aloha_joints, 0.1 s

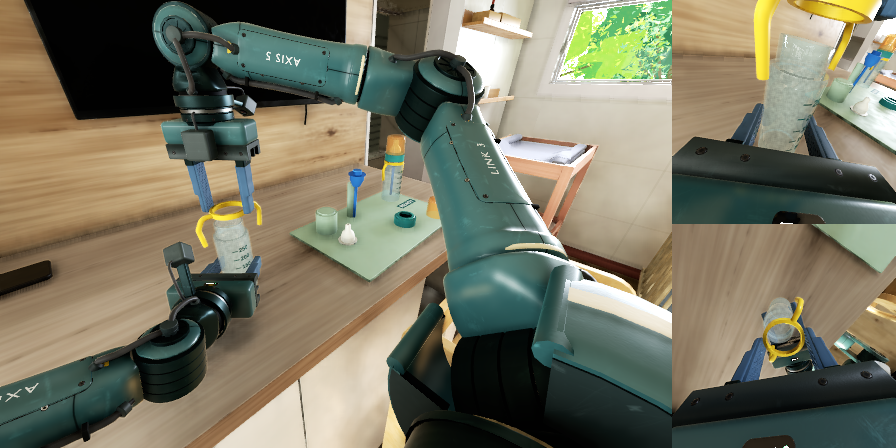R joints 132 42 -110 88 -60 101 -84, 461 -237 169, -1 0 -100, -80 -59 0, 55. L joints 88 -1 -101 98 0 -51 -84, 471 -238 48, 67 -73 -17, -74 -68 -1, 55. Torso joints 291. Base. Head -49 29. Camera 89 -68 336, 58 -66 -48, -75 -66 0
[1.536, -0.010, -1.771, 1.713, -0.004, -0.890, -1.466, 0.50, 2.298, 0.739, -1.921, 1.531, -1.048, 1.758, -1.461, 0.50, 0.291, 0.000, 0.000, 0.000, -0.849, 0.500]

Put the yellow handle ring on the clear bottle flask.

[1.532, -0.010, -1.773, 1.710, -0.008, -0.889, -1.464, 0.38, 2.293, 0.740, -1.921, 1.534, -1.052, 1.756, -1.467, 0.45, 0.291, 0.000, 0.000, 0.000, -0.849, 0.500]
